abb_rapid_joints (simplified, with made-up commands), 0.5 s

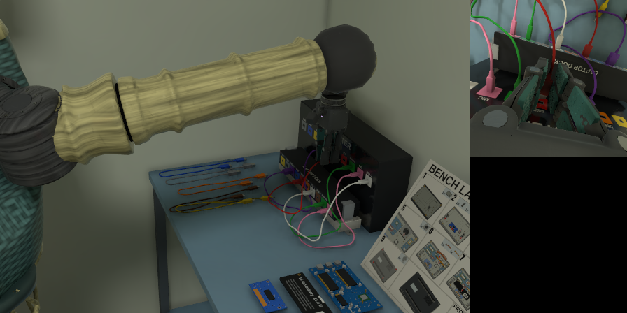R joints 107 46 52 80 108 68 -116, 857 -403 162, -1 1 -100, 61 79 0, 15. Torso joints 777. Base. Camera -470 -927 862, 76 47 -45, 53 -85 2
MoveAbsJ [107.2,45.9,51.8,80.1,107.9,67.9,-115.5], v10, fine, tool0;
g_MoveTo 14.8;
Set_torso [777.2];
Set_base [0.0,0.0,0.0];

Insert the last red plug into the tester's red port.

MoveAbsJ [106.5,45.6,51.8,79.0,107.6,67.2,-116.1], v20, fine, tool0;
g_MoveTo 0.0;
Set_base [0.1,0.0,0.0];
